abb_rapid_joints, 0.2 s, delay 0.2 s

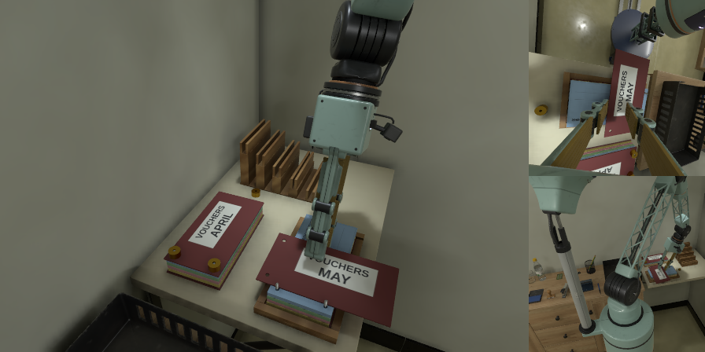R joints 47 43 115 23 41 112, 504 -377 80, 0 39 -92, -1 92 39, 44. Torso joints 143. Camera 423 61 510, 33 -76 -57, -92 -40 1
MoveAbsJ [46.9,43.3,115.0,23.4,41.2,112.3], vmax, fine, tool0;
g_MoveTo 44.0;
Set_torso [142.6];

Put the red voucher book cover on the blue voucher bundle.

MoveAbsJ [37.4,37.9,127.4,7.8,16.8,134.6], vmax, fine, tool0;
g_MoveTo 96.8;
